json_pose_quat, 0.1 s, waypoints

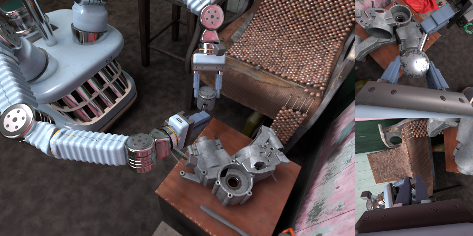R 734 -17 454, 24 93 -26, 0 -27 -96, 14. L 694 74 454, 35 -55 -76, -83 -56 2, 57. Camera 889 -380 997, -33 48 -81, 82 57 0
{"right": {"position": [0.734, -0.017, 0.454], "rotation": [0.601, -0.790, 0.075, -0.097], "gripper": 0.014}, "left": {"position": [0.694, 0.074, 0.454], "rotation": [0.170, 0.829, -0.437, 0.303], "gripper": 0.057}}

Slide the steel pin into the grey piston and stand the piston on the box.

{"right": {"position": [0.731, -0.010, 0.452], "rotation": [0.599, -0.791, 0.074, -0.098], "gripper": 0.000}, "left": {"position": [0.692, 0.072, 0.455], "rotation": [0.167, 0.833, -0.433, 0.302], "gripper": 0.044}}
